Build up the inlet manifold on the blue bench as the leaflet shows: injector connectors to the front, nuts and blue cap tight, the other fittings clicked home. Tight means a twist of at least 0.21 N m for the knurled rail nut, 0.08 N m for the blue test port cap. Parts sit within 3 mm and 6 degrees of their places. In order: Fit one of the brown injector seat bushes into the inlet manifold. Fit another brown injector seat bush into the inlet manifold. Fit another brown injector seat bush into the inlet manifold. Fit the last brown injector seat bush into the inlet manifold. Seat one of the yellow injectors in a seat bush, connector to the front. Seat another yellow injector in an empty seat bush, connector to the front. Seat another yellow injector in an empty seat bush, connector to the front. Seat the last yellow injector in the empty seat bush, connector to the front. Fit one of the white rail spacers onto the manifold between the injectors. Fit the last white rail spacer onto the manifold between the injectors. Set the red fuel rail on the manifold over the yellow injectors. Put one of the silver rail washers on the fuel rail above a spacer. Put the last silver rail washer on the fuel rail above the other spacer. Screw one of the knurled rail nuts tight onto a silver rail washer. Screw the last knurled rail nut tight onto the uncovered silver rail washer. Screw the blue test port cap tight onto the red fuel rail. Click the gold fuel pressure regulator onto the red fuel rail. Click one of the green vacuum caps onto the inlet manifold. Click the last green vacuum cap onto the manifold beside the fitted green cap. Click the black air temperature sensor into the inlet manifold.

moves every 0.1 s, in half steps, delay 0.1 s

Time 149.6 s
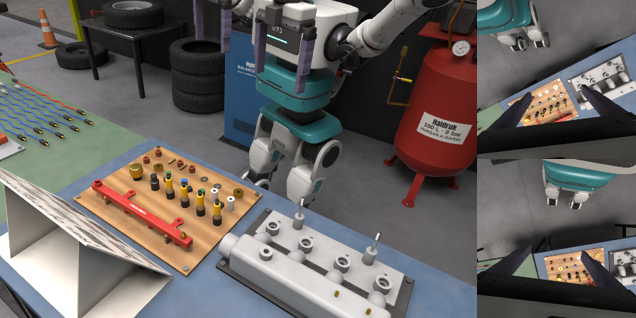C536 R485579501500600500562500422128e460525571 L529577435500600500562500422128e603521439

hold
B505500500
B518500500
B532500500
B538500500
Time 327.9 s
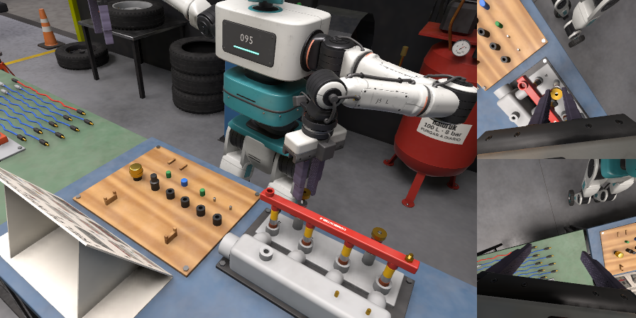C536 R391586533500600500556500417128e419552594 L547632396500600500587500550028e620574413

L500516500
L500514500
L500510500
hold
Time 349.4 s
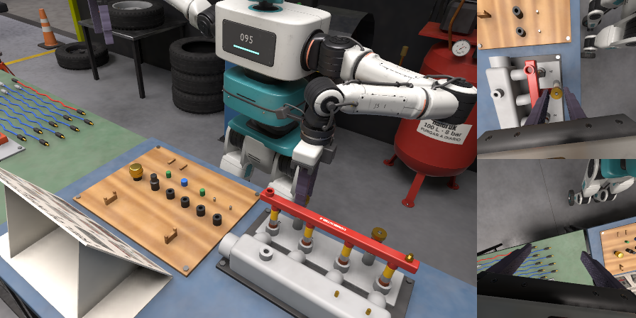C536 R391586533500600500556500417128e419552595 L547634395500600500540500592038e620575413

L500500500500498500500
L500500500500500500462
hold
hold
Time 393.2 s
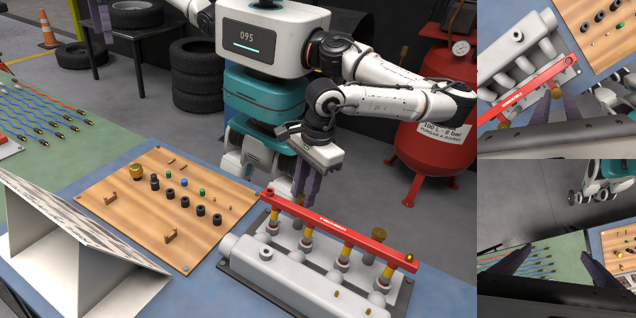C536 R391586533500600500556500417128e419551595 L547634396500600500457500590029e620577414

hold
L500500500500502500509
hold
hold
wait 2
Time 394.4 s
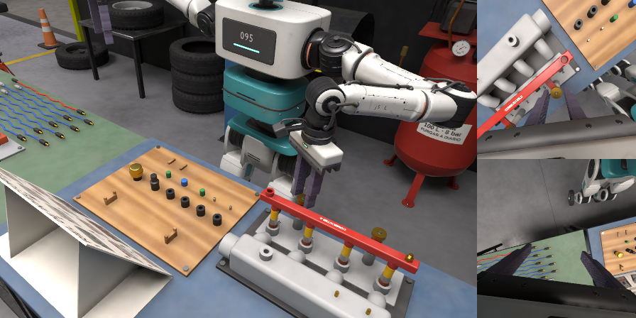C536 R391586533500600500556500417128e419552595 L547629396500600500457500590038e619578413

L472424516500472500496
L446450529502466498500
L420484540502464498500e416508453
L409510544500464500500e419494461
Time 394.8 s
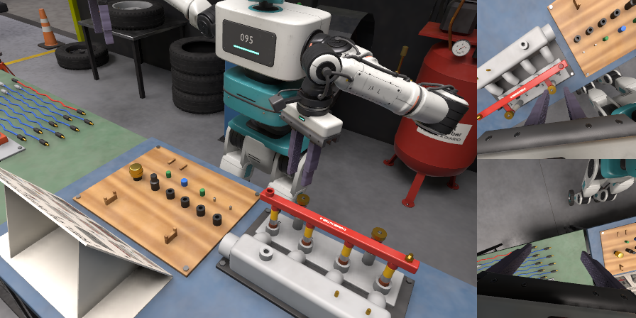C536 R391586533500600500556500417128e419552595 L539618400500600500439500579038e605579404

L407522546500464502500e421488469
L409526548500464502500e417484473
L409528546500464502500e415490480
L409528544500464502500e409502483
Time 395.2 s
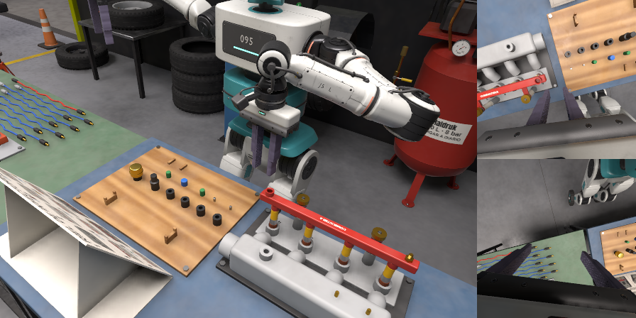C536 R391586533500600500556500417128e419552595 L516624411501600500418501557034e586576398

L409530546500464502500
L409530546500462502500
L409526546500462502500
L411528546500464502500
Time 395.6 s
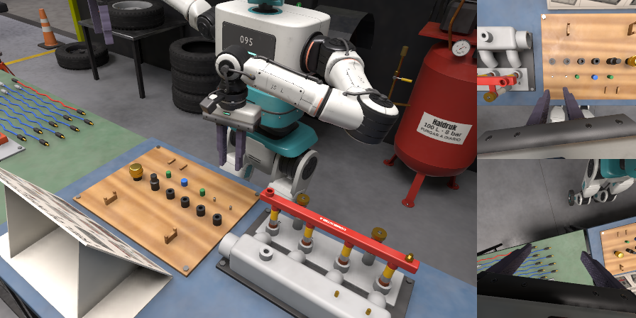C536 R390586533500600500556500417128e419552594 L498629420501600500406501535034e565579397

L409528544500464502500
L411532544500464502500
L415536543500466502500
L432550536500474502500
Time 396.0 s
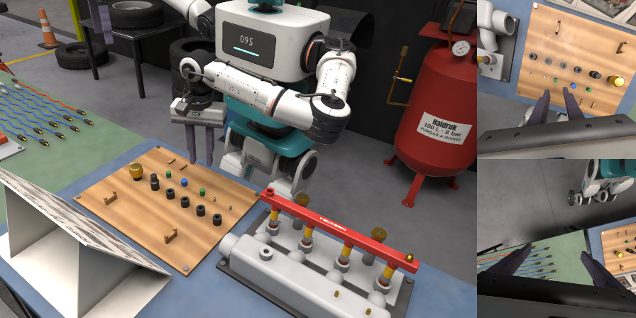C536 R391586533500600500556500417128e419552594 L476637431501600501400501505034e544582402

L450562526498482502500
L472560514
L489548504e493516507
L498528500
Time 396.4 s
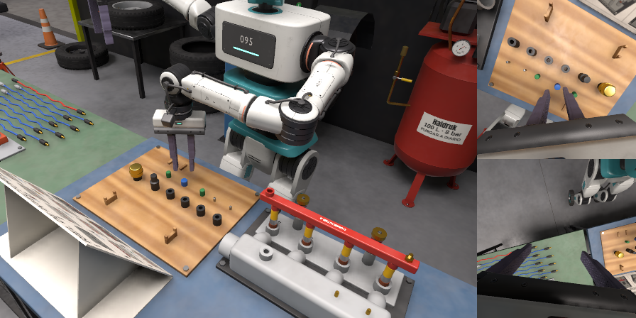C536 R391586533500600500556500417128e419552594 L469649435500600500400500497034e538587406

hold
L502502498500500500500
hold
hold
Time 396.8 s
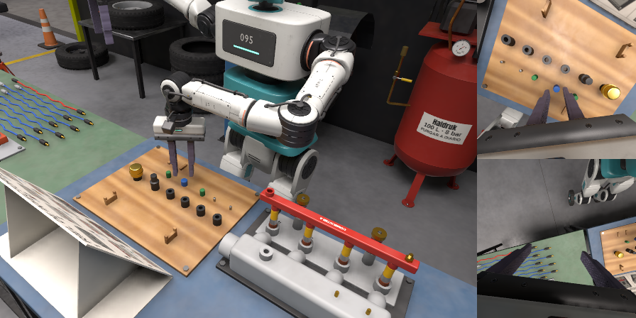C536 R391586533500600500556500417128e419552595 L469650435500600500400500497034e538588406

L500510500
L500522500
L500532500
L500532500
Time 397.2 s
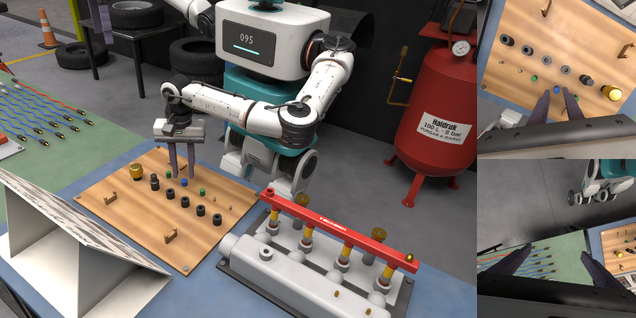C536 R391586533500600500556500417128e419552595 L469654435500600500400500497034e538590406

L500526500
L500520500
hold
L500504500
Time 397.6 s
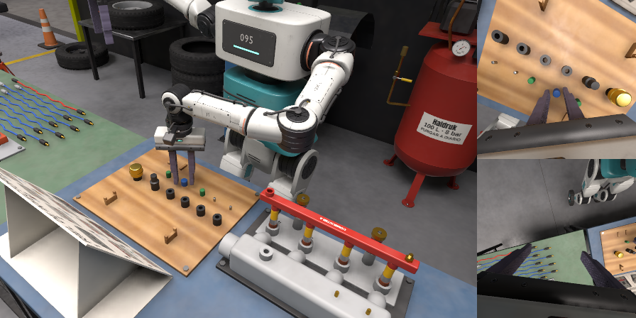C536 R391586533500600500556500417128e419552595 L469659435500600500400500497034e539592407

hold
L500500500500500500466
hold
hold
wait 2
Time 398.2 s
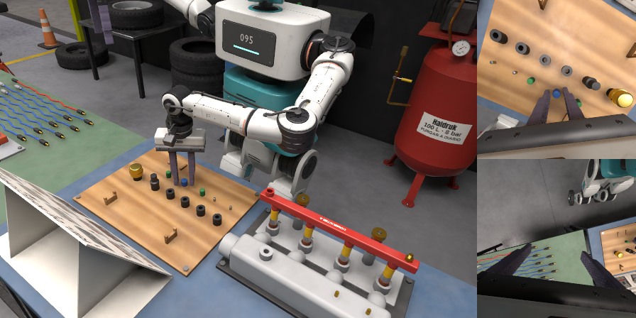C536 R391586533500600500556500417128e419552595 L469659435500600500400500497019e539592407

hold
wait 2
L500476500500494500500
L500448500500486500500
L500422500500478500500
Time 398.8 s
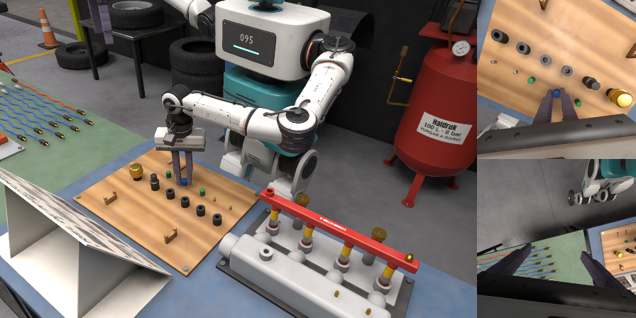C536 R391586533500600500556500417128e419552595 L469653435500600500400500492019e538590406

L502404500500470500500
L513396491502466498500
L527400483502466498500e519432484
L548418466500468500500e546432475
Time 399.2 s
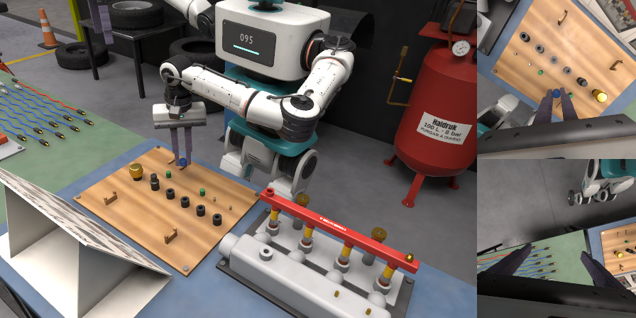C536 R390586533500600500556500417128e419552594 L471634433500600500404500472019e540578404

L568440452500468500500e574444471
L581464446502466500500e592460472
L586482441502466498500e597480477
L590490440502466498500e597494485
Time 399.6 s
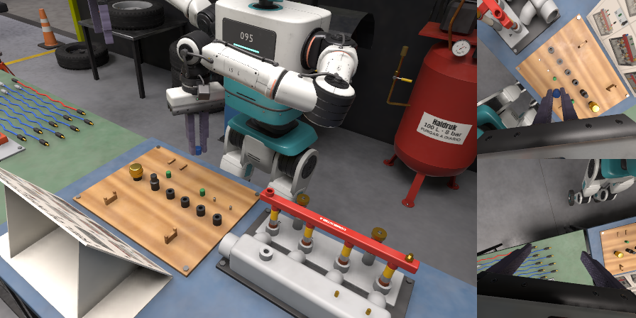C536 R391586533500600500556500417128e419552595 L489622421499600500416499445019e559570398

L590490438500466498500
L590490438500468498500
L588488438500468498500
L590490440500466498500
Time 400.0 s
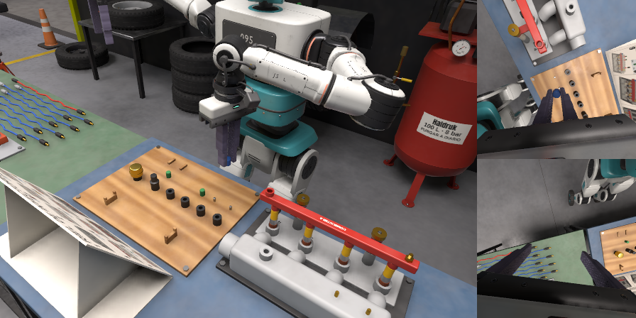C536 R391586533500600500556500417128e419552595 L506620409499600500430499428019e581570397

L590490440500466498500
L590490438500466498500
L588488438500466498500
L588488438500468498500
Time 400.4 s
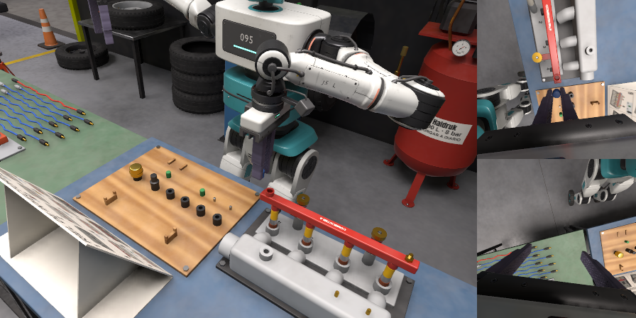C536 R391586533500600500556499417128e419552595 L526618396499600500452500412019e600571402

L590490438500468498500
L590490438500466500500
L590490438500466500500
L590490440500466498500
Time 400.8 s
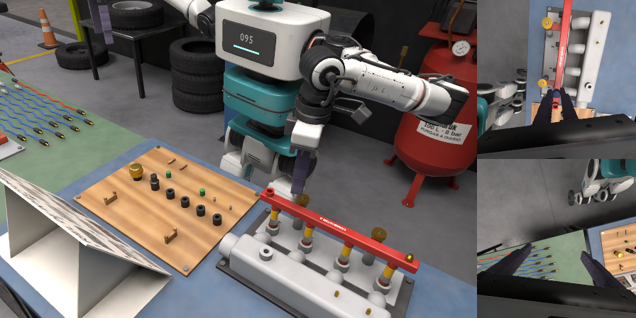C536 R391586533500600500556499417128e419552595 L546616382499600501476501403019e614572409

L588488438498466498500
L588488438498466498500
L590490440500468498500
L590490440500468498500
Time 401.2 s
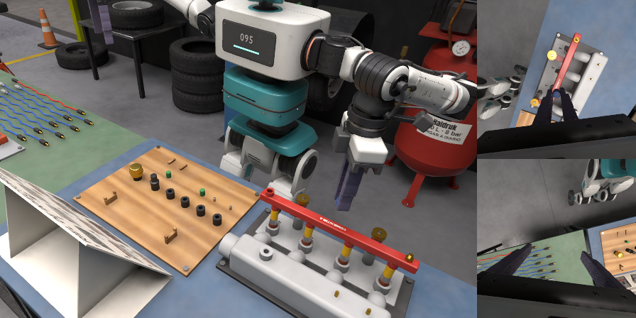C536 R391586533500600500556500417128e419552595 L565613369499600501501501400019e620572414

L588490438498466498500
L586490439498466498500
L581492444500470498500
L557504458498480498500
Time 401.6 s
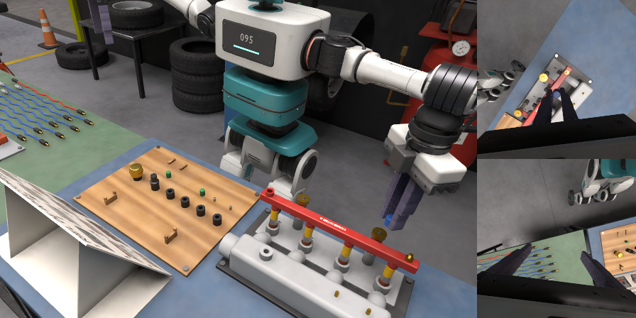C536 R391586533500600500556500417128e419552595 L585611356499600501526501404019e621572414

L534516475498482498500
L514514489500456498500
L503504495500426498500
L498500498498414498500
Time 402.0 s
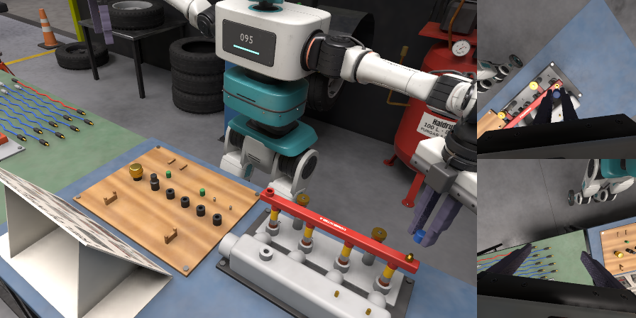C536 R391586533500600500556500417128e419552595 L592613351500600501552501415019e621572414

L498500500500412500500
L500500500500410502500e500494502
L500500500500410500500
L500500500500412500500
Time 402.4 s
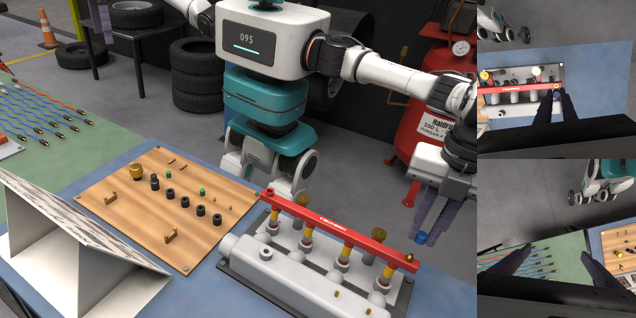C536 R391586533500600500556500417128e419551595 L592613351500600500597500475019e622572415

L498500500500418500500
L498498500500448500500
L500500500500482500500
hold
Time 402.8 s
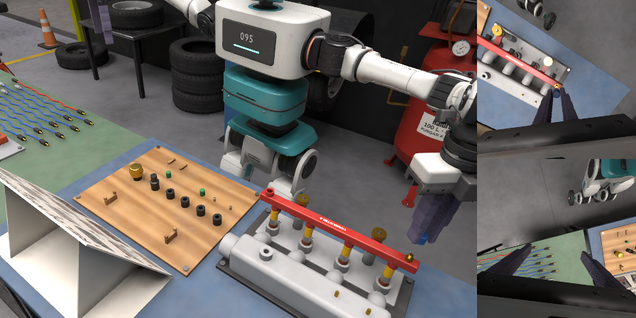C536 R391586533500600500556500417128e419552595 L591613351500600500599500514019e621572415

hold
L500516502
L500530502
L500538502
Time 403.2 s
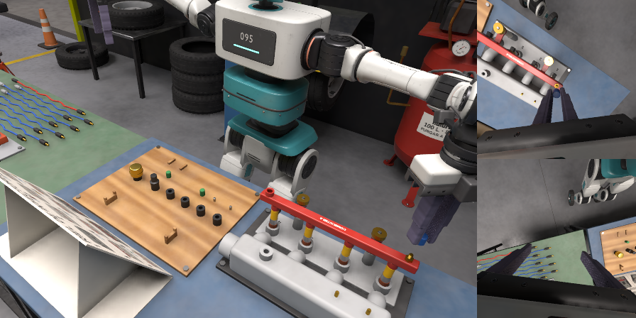C536 R391586533500600500556500417128e419552595 L592615351500600500599500514019e622572416

L500538502
L502530500
L500522500
L500518500
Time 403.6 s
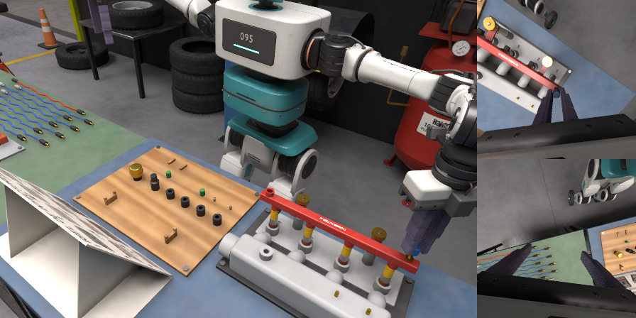C536 R391586533500600500556500417128e419552595 L592623351500600500599500514019e624573417

L500516500
L500510500
hold
hold
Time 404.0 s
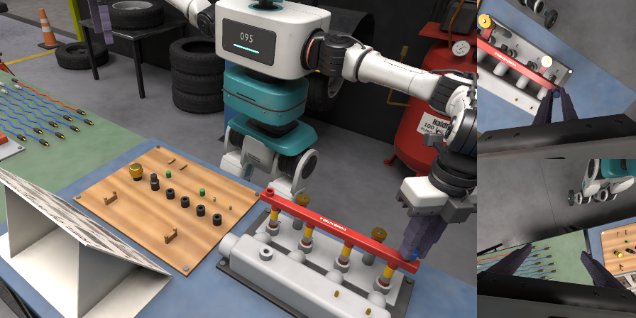C536 R391586533500600500556500417128e419552595 L592625351500600500599500514019e624573417

L500504500500542500500
L500504500500586500500
L500504500502602500500
L500504500502604500500
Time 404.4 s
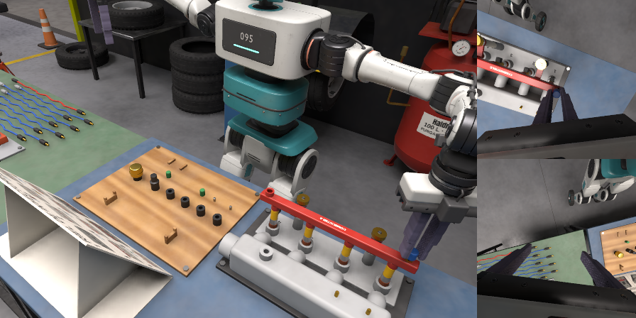C536 R391586533500600500556500417128e419552595 L592625351500600500596500474019e624573417

L500504500500606500500
L500504500500606500500
L500504500500606500500
L498504500500604500500
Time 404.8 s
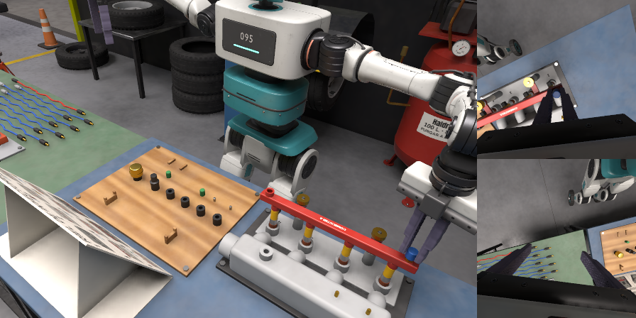C536 R391586533500600500556500417128e419552595 L592625351500600500549500413019e624573417

L498504500500604500500
L498504500500606500500
L498504502500606500500
L498504502500606500500
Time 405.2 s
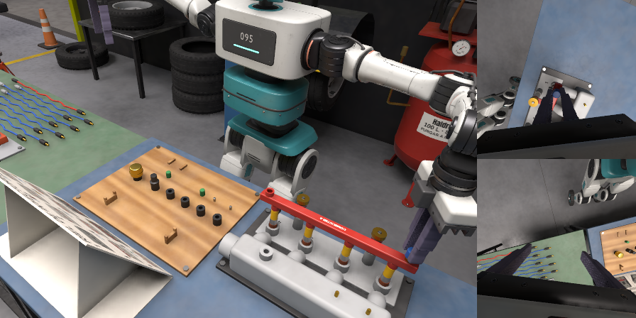C536 R391586533500600500556500417128e419552595 L592625351500600500473500404019e624573417

L498504502500606500500
L498504502500604500500
L498504502502604500500
L498504502502606500500
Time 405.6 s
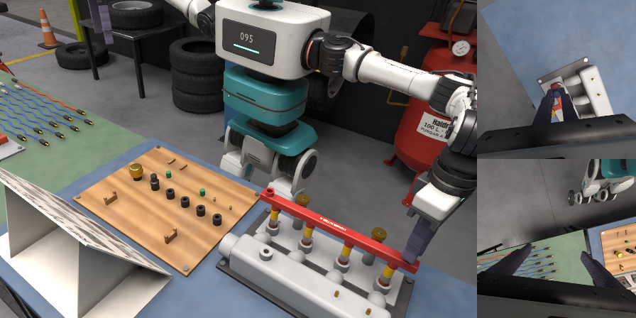C536 R391586533500600500556500417128e419552595 L592625351500600500408500460019e624573417

L498502502500606500500
L501502504500598500500
L501502504502562500500
hold
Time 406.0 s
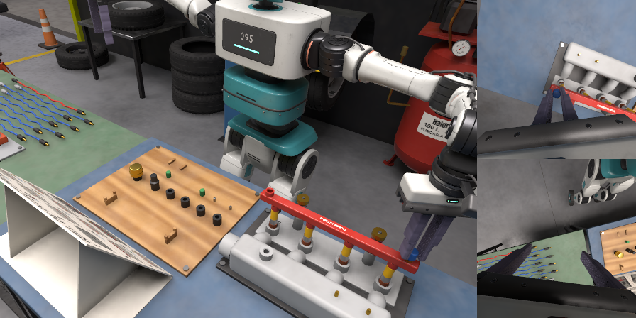C536 R391586533500600500556500417128e419552595 L592625351500600499403500524019e624573417

hold
hold
L501502504502500500510
hold
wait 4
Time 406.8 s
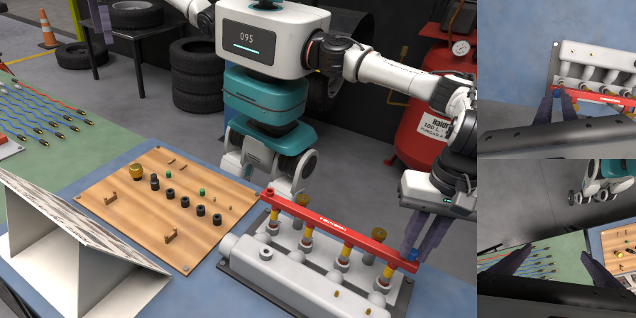C536 R391586533500600500556500417128e419552595 L592625351500600500403500526022e624574417

hold
hold
L500500498500476500500
L500500498500432500500
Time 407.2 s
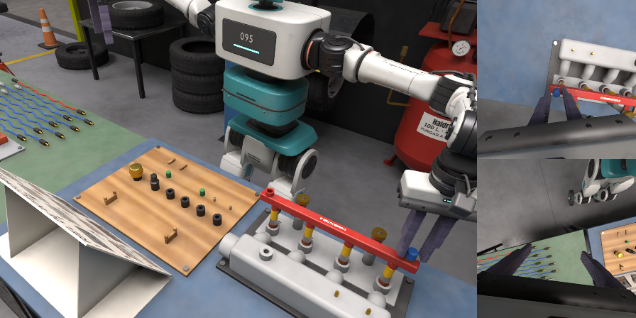C536 R391586533500600500556500417128e419552595 L592625351500600500402500519029e624574417

L500500500500400500500
L500500500500392500500
L500500500500390500500
L500500500500390500500
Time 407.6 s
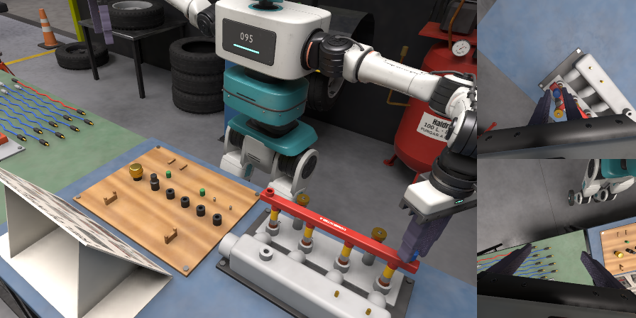C536 R391586533500600500556500417128e419552595 L592625351500600500418500443029e624574417

L500500500500390500500
L500500500500390500500
L500500500500392500500
L500500500502392500500
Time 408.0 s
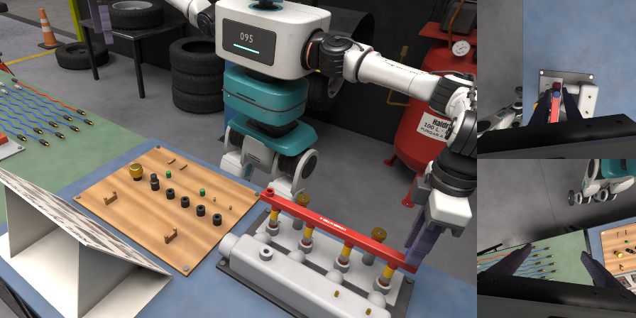C536 R391586533500600500556500417128e419552595 L592625351500600500487500401029e625574417

L500500500502390500500
L500500500500390500500
L500500500500390500500
L500500500500390500500
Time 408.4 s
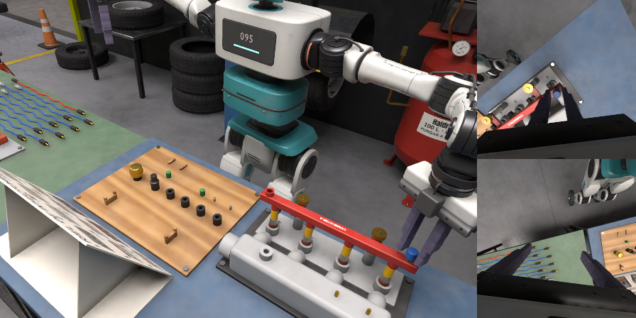C536 R391586533500600500556500417128e419552595 L592625351500600500565500424029e624574417

L500502500500390500500
L500500500500390500500
L500500500500392500500
L500500500500392500500
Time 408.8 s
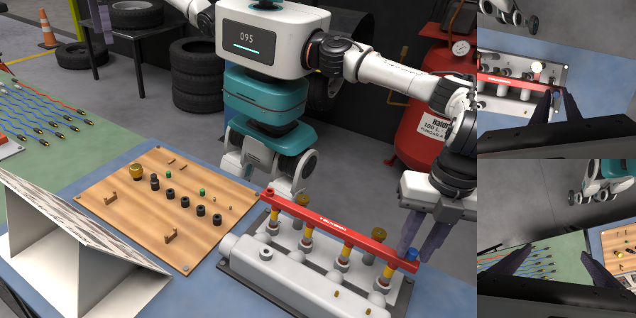C536 R391586533500600500556500417128e419552595 L592625351500600500600500496029e624574417

L500500500500390500500
L500500500500390500500
L500500500500390500500
L498500500500390502500
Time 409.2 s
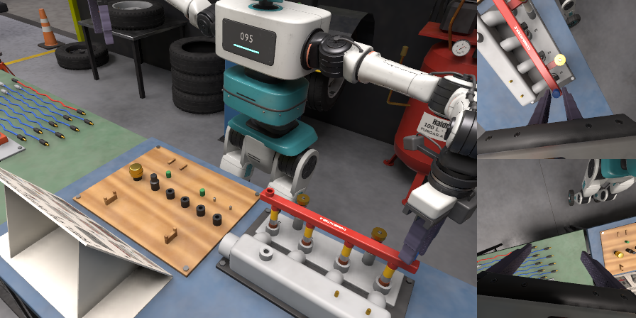C536 R391586533500600500556500417128e419552595 L592625351500600500562500579029e624574417

L498500500500390502500
L500500500500390500500
L500500500500392500500
L500500500500392500500
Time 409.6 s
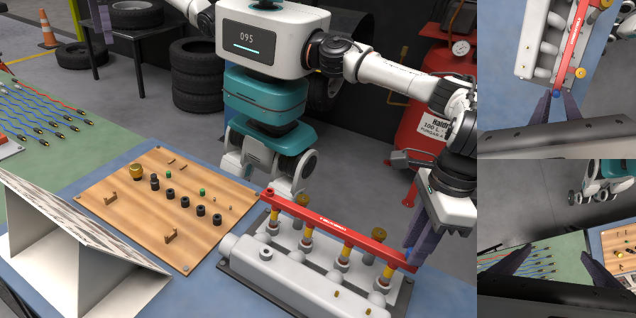C536 R391586533500600500556500417128e419552595 L591625351500600500483500599029e624574417

L500500500500416500500
L500500500500460500500
L500500500500490500500
hold
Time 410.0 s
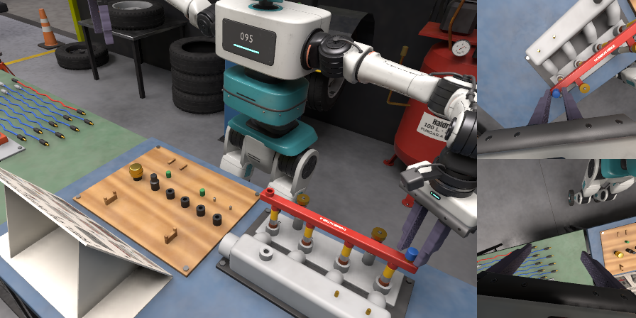C536 R391586533500600500556500417128e419552595 L592625351500600500456500590029e624575417

L500500500500500500471
hold
hold
hold
hold
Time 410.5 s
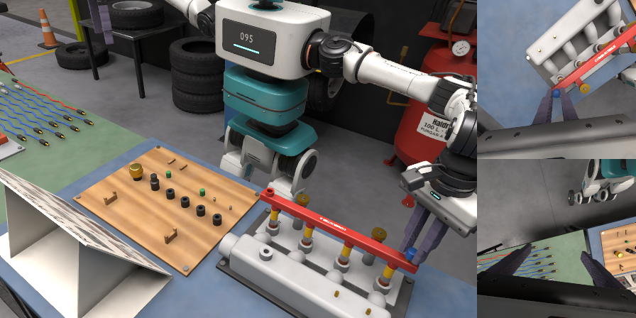C536 R391586533500600500556500417128e419552595 L592625351500600500456500590019e624575417

hold
L500500502500526500500
L500500502500570500500
L500500502500600500500
L500500502500608500500
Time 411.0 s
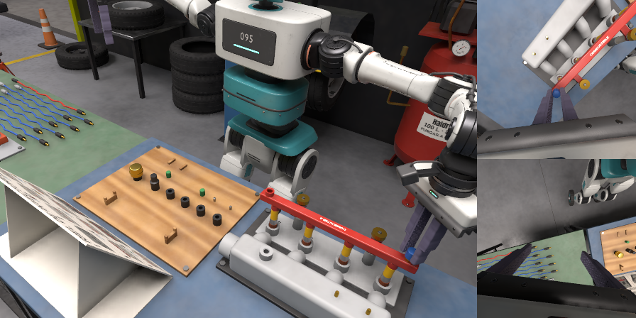C536 R391586533500600500556500417128e419552595 L592625351500600500489500599019e624574417

L500500502500610500500
L500500502500610500500e500494500
L500500502500610500500
L500500502500612500500
